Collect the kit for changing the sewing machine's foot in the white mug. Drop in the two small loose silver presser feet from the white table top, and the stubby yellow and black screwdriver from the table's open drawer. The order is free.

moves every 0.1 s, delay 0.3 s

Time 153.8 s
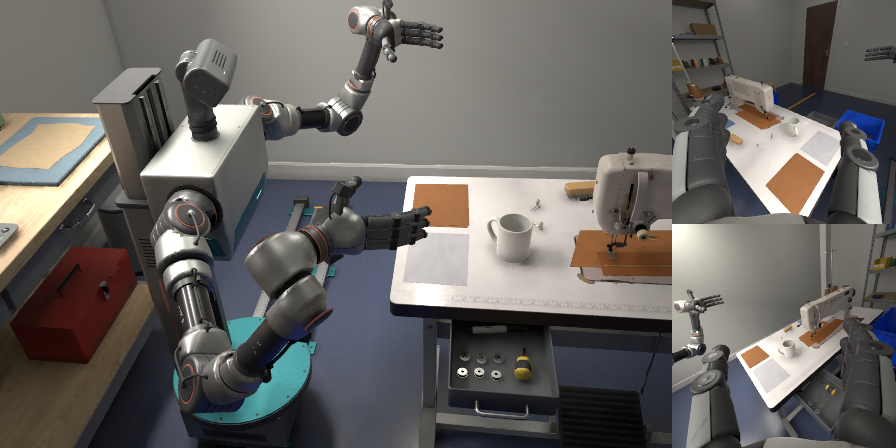C536 R507651467571507570569512429126t500425645i523574647m500574647r477574647e426720435 L536656652555507417416511446126t500576645i523426647m500426647r477426647e484731713

hold
B500496495
B500486484
B501473468
B502460454
B503450443
B506444436
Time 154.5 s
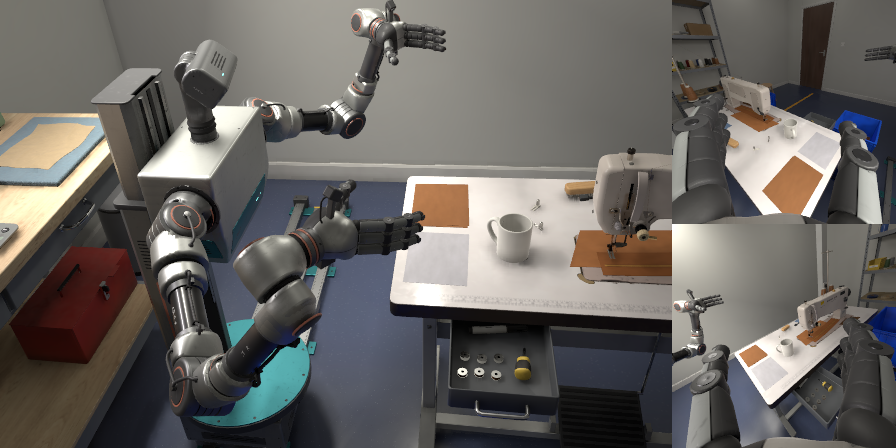C536 R502650461573508567567512426126t500425645i523574647m500574647r477574647e422720432 L538656644552506415415510449126t500576645i523426647m500426647r477426647e486731708

B509442432
B512444433
B514449439
B513457447
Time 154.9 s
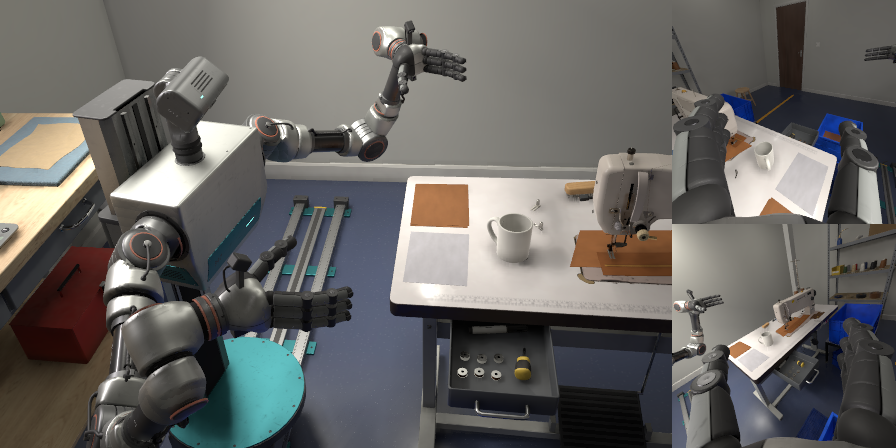C536 R473651419585507553552512415126t500425645i523574647m500574647r477574647e393720409 L542656593535507407407511465126t500576645i523426647m500426647r477426647e502731670

B512467459
B509480473
B504492489
hold
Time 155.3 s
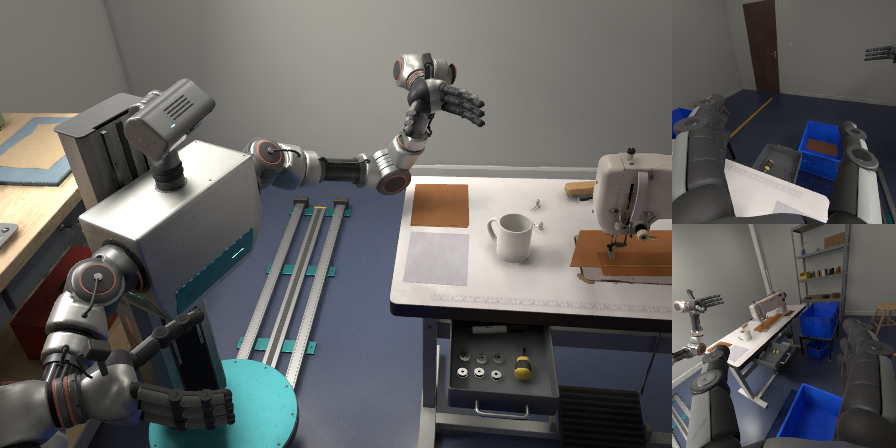C536 R442651383593507537536512408126t500425645i523574647m500574647r477574647e358720388 L541656542518507402402511483126t500576645i523426647m500426647r477426647e515731623

hold
hold
hold
hold
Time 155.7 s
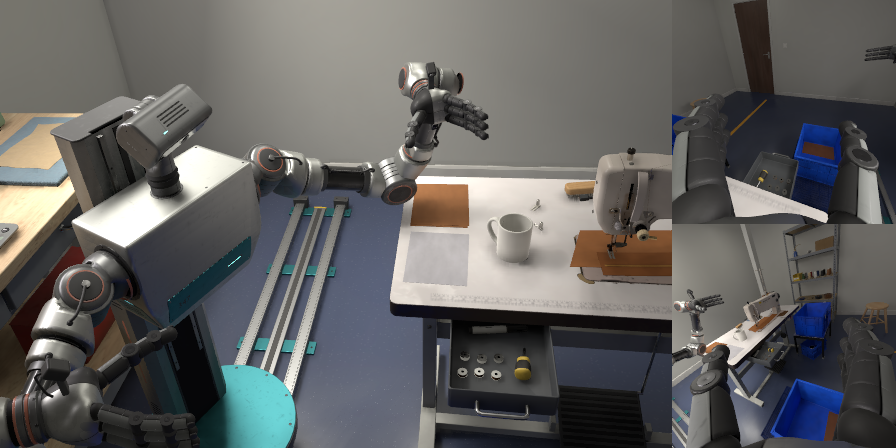C536 R437651378594507534533512406126t500425645i523574647m500574647r477574647e350720383 L541656533515507401402511486126t500576645i523426647m500426647r477426647e518731611

hold
hold
hold
hold
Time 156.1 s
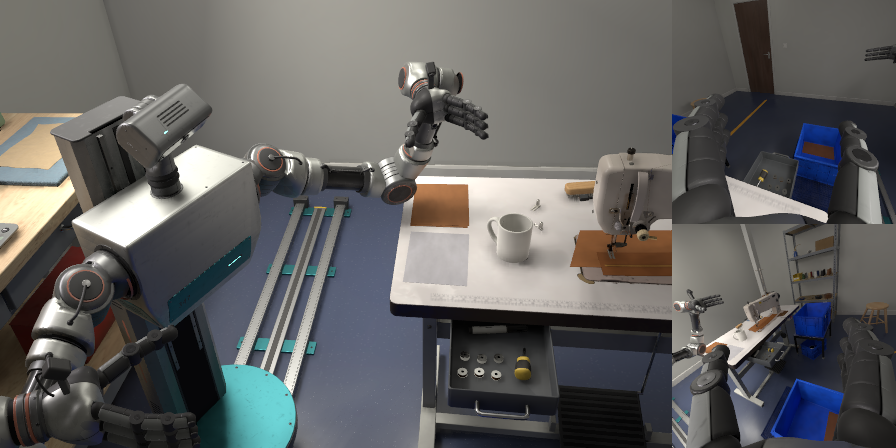C536 R437651379594507534533512406126t500425645i523574647m500574647r477574647e350720383 L541656534515507401402511486126t500576645i523426647m500426647r477426647e518731611

R500499500 L500499500
R500494500e500494500 L500494500e500494500
R500486500e500486500 L500487500e500486500
R499480500e500480500 L500480500e500480500
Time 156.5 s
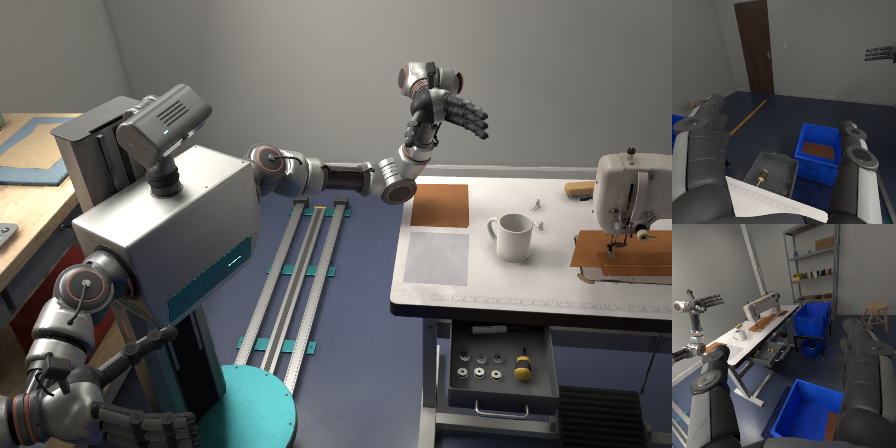C536 R437651379594507534533512406126t500425645i523574647m500574647r477574647e350720383 L541656534515507401402511486126t500576645i523426647m500426647r477426647e518731611

R500476500e501476499 L500475500e501476500
R500475500e501476499 L500475500e502475500
R500479500e500480500 L500480500e500480500
R500480500e500480500 L500480501e500481500
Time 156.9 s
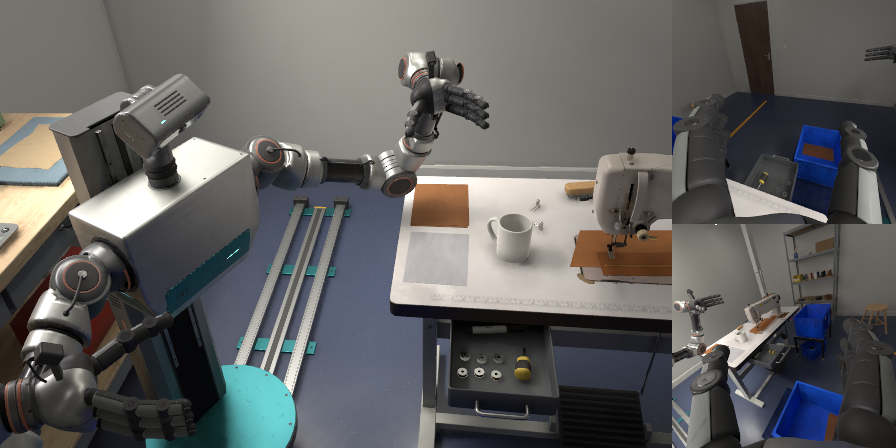C536 R437644379594507534533512406126t500425645i523574647m500574647r477574647e350714383 L541649534515507401402511486126t500576645i523426647m500426647r477426647e518726611

R500480500e500481500 L500480500e500480500
R500480500e500480500 L500480500e500480500
R500480500e500480500 L500480500e500480500
R500481500e500481500 L500481500e500481500
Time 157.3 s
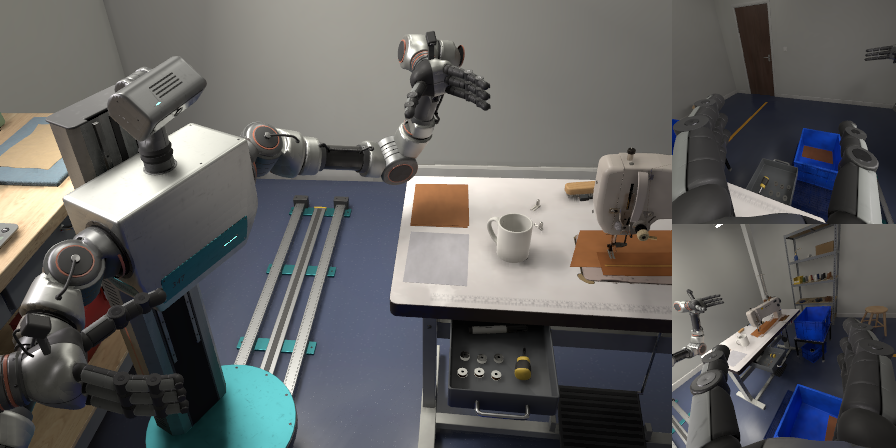C536 R437634379594507534533512406126t500425645i523574647m500574647r477574647e351704383 L541639534515507401402511486126t500576645i523426647m500426647r477426647e519716611

R500482500e500482500 L500482500e500482500
R500484500e499483501 L500484500e499484500
R500488500e498487502 L500488500e497488500
hold
